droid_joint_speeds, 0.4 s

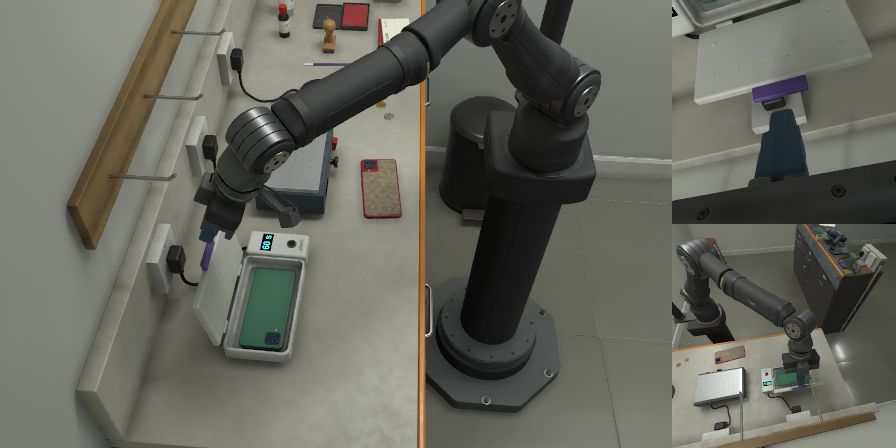R joints 47 50 43 -19 69 48, 495 -610 205, -1 -44 -90, 100 -2 0, 0. Camera 1157 -351 1009, -65 -6 -75, -9 100 0

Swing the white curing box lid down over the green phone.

[0.03, 0.12, 0.06, -0.23, -0.33, 0.14, 0.99]
